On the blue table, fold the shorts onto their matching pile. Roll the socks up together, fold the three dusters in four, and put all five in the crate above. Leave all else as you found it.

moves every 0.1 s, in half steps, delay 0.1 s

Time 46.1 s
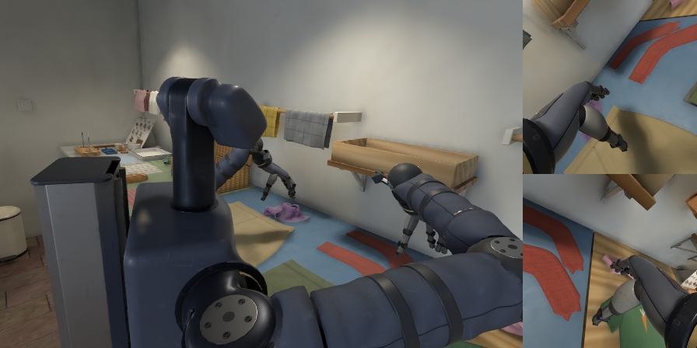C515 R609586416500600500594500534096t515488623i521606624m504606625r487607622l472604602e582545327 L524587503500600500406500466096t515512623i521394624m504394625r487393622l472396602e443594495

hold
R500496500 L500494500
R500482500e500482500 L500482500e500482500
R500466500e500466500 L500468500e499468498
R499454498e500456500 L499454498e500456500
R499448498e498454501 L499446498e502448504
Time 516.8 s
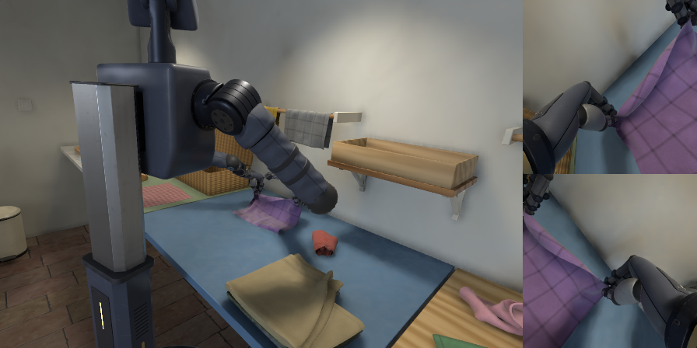C515 R550610548517596520538475589000t516539625i523551626m504549625r488547621l472549609e547562437 L506614585517596521419526447000t513462625i520451625m504451626r488453622l472451609e401553551

R504502505 L503504503
hold
L498500501
hold
hold
R496498495502502499500 L497496497
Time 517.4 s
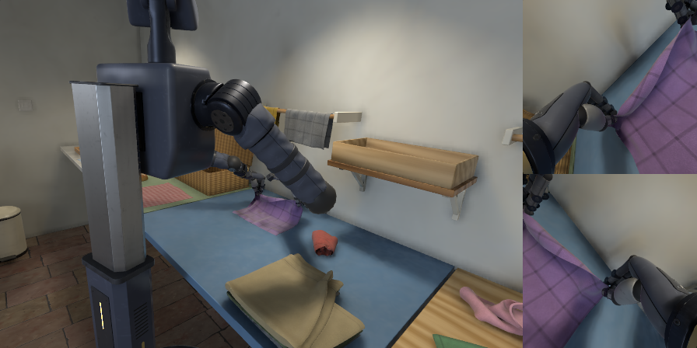C515 R551611549517596521538474589000t516539625i523551626m504549625r488547621l472549609e547562438 L507614586517596521419526448000t513462625i520451625m504451626r488453622l472451609e402553551

R492496490502504499500 L493494494498502501500
R486492486500506500500 L490492491497504503500
R481488482499506498500 L488488486495508504500
R475488476499508498500 L482488484493510505500
R471490471500510500500 L477488481493508505500
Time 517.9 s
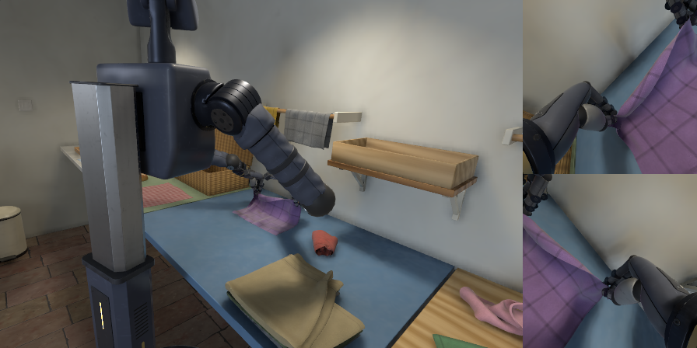C515 R548608545519596521542473587000t516539625i523551626m504549625r488547621l472549609e545564434 L504612584516597518416523450000t513462625i520451625m504451626r488453622l472451609e398550554

R467492468500510500500e494510481 L475494476492506506500
R466498465501508497500e493510479 L475498476492502508500e481484512
R466504466 L475504476492498508500
R466512466501500497500 L474510474492496508500
R467516468503500497500 L474514474492494508500
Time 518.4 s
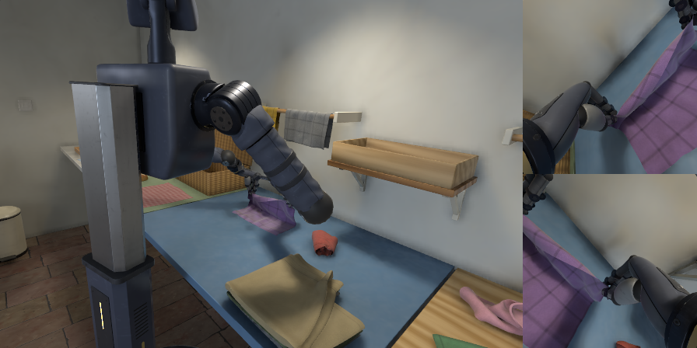C515 R539608536521596520547472583000t516539625i523551626m504549625r488547621l472549609e543567428 L497612577510599511414514451000t513462625i520451625m504451626r488453622l472451609e392548555

R465520469503500497500 L475514476492494506500
R466522471503500497500 L475516476492494506500
R468524470503500497500 L474518474494494507500
R470526469503500497500 L474518474493494505500
R471526471503500497500 L475518478495494504500
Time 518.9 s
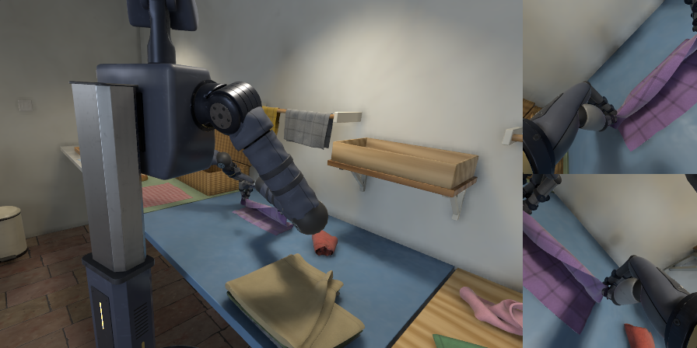C515 R530614528525594523546468583000t516539625i523551626m504549625r488547621l472549609e537571420 L490617570504600504417506445000t513462625i520451625m504451626r488453622l472451609e388550554

R471528473503500497500e484508478 L478520479496494506500
R475532476505500496500e485508480 L481524482496494506500
R481536482505500496500 L488528488497494503500
R486536486504502498500 L495528493498494501500
R492532490504504498500 L500524500499496498500
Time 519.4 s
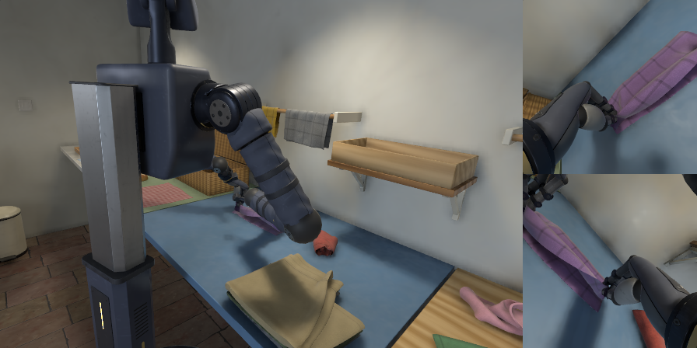C515 R523622522528592527545463581000t516539625i523551626m504549625r488547621l472549609e532574415 L485623565500600501420501440000t513462625i520451625m504451626r488453622l472451609e387554551

R496526495504504498500 L501522502501496497500
R497520499 L502516504
R500512500502502499500 L502512504
R500506500
hold
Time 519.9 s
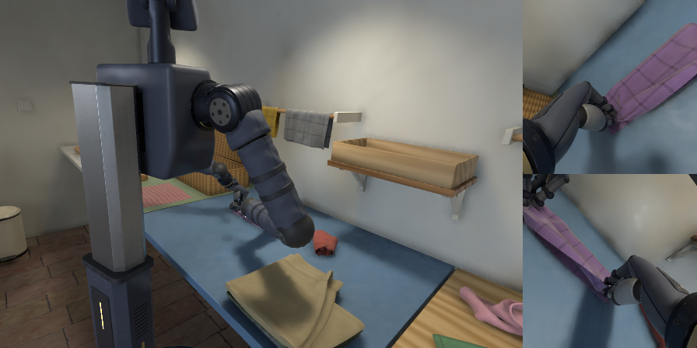C515 R523628521529591528547460579000t516539625i523551626m504549625r488547621l472549609e529576415 L485628566502600501421502438000t513462625i520451625m504451626r488453622l472451609e388556550

hold
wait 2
R503500501 L503502501
R505502502 L503504503e508496503
R509502505 L507504506
R507502506 L507504506
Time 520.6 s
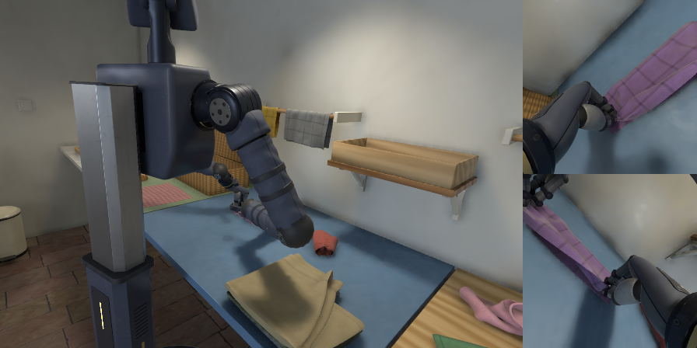C515 R524628521530591528547460579000t516539625i523551626m504549625r488547621l472549609e530576415 L486628566501600501421502438000t513462625i520451625m504451626r488453622l472451609e389556550

R505502507 L507504506
R504500505 L504502505
hold
R502500499
hold
hold
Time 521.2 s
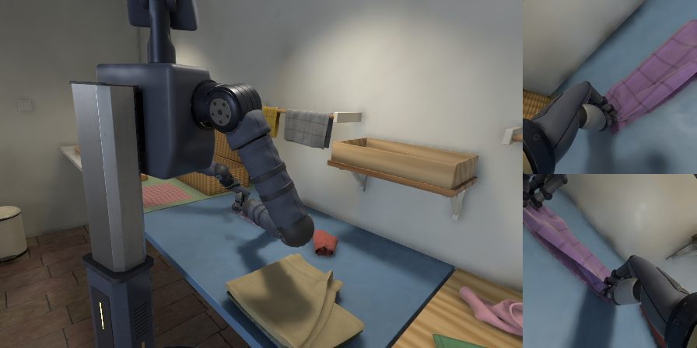C515 R525629522529591528547460579000t516539625i523551626m504549625r488547621l472549609e530576416 L487629567502600501421502438000t513462625i520451625m504451626r488453622l472451609e390556550

Rt501522491m500495497 Lt504477491
R497500499t501514494i497493497m500501498r499505501l499505501 Lt503486494i501504498m500499498r499493501l499494501
R497498497498500501500t500498498i498507500m500511500r499513501l499514501 Lt502503499i502489502m500485501r499484501l498483501
R497496497t499486500i499516500m500515501r500517500l500521501 Lt502515499i501480501m500481501r500477500l500476500
R497496499499500503500t500483500i499517500m500518500r500517500l501516500 Lt502517500i500476500m500485500r500483500l501483499
R497498497i499514499m500512500l501507499 Lm500489499r501492499
R497498497498500501500t500494500i499506499r500507500l501504499 Lt500506500i500492498m500494499r500495499l501495499
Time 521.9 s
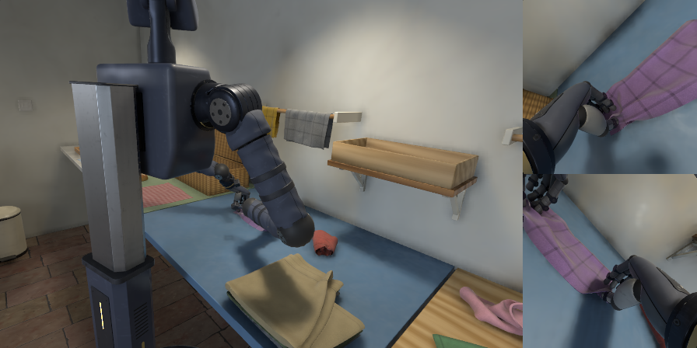C515 R524628522528592527548462579024t515527624i521566626m504566625r487566622l472569610e530576416 L487629567501600501421502438028t515476624i521432626m504433626r487431622l472429610e390556550

R497498497498500501500 L500500500i500498500
Rt500501500
R499498498498500501500
Rt500501500
hold
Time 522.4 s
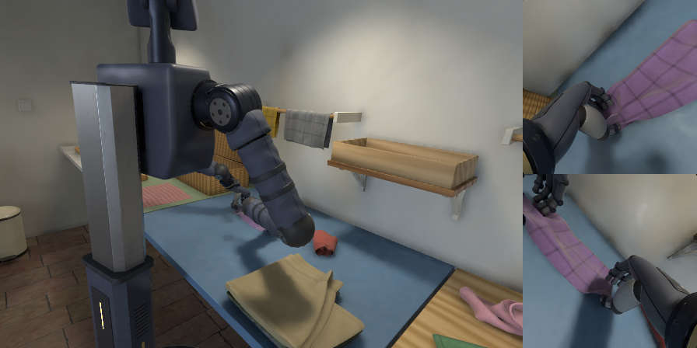C515 R523628521528593526548463580030t515524624i521570625m504569625r487570622l473572609e530576415 L487629567502600501421502438036t515479624i521427626m504428625r487428621l472425609e390556550

hold
R499492498499500503500 L500492500
R498484494497500503500 L498482501
R498478494495500504500 L498476501
R498476494496500506500 L498476501
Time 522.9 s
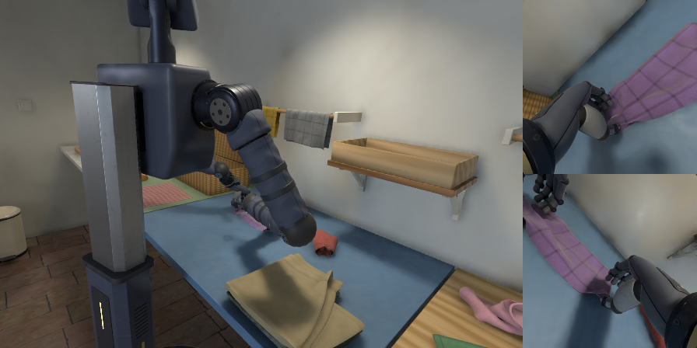C515 R523625520525594524549466581030t515524624i521570625m504569625r487570622l473572609e531575415 L487626567502600501421502438036t515479624i521427626m504428625r487428621l472425609e389555551

R498478494496500506500 L498478501501498502500
R496484495495498504500e514492503 L499482498
L499490498500500500500
R500498500
hold
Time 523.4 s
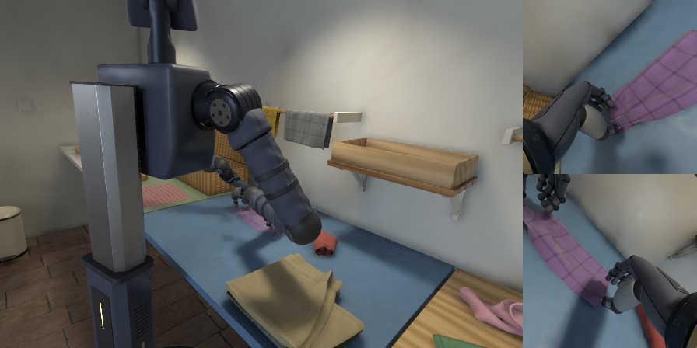C515 R522621519522595522549470582030t515524624i521570625m504569625r487570622l473572609e534573415 L486622567501600502422502438036t515479624i521427626m504428625r487428621l472425609e388553552

R500498500
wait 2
R493498499497504503500t500499500m500501500r500501500l500501500 L491494504500504500500
R485498500493506509500 L481488506501508497500
R472496501489508515500 L468482511502514495500
R461494501486510519500 L458480513502518495500
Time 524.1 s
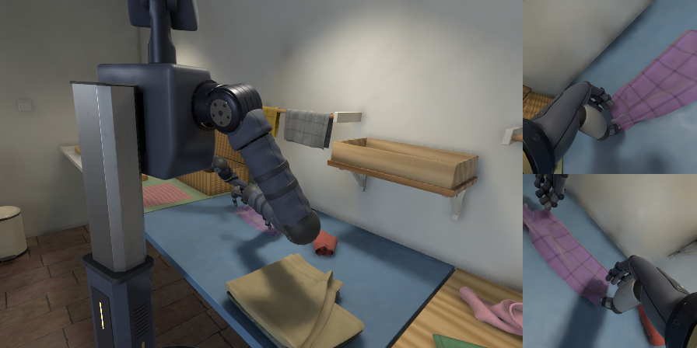C515 R520621519518597518553475581031t515524624i521570625m504570625r487571622l472572609e532575417 L484620568503600502419503441036t515479624i521427626m504428625r487428621l472425609e383551553

R456498503484512520500 L452476516502518495500
R454504509483512520500 L452474514502518495500e444458512
R450510515481510521500 L454474515502520495500
R451514518480510519500e467516555 L454474515502520495500
R460522519481508517500e472510551 L454476515501520493500
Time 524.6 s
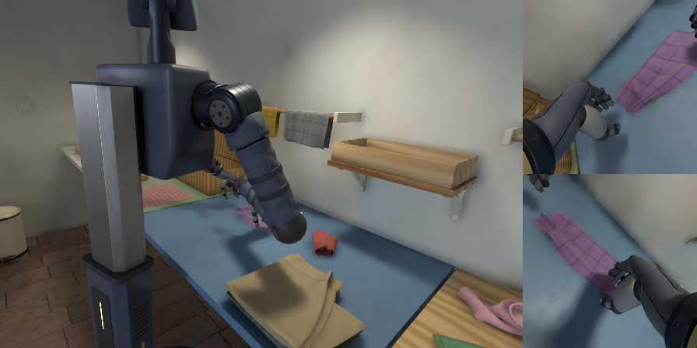C515 R506622520500600501564500577031t515524624i521570625m504570625r487571622l472573609e524580429 L471613572508600504410509457036t515479624i521427626m504428625r487428621l472425609e368540555

R472526516484506513500 L456478514502520495500
R487524510 L465482510503514497500
R498518505 L477486507501510497500
R503510501500500500500 L488494503
hold
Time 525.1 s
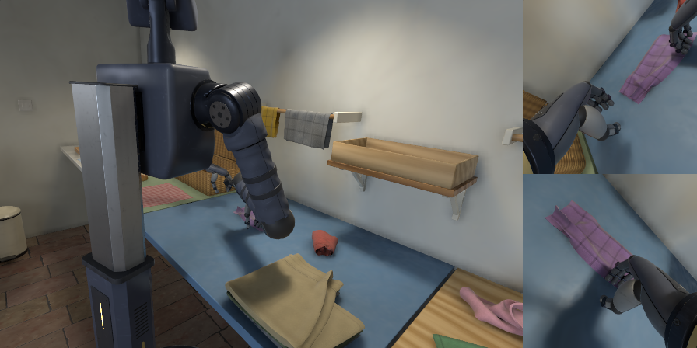C515 R501628523492599491566512574031t515524624i521570625m504570625r487571622l472573609e520581434 L462608576513599505405514470036t515479624i521427626m504428625r487428621l472425609e360531556

hold
hold
R500500500
hold
R500502500
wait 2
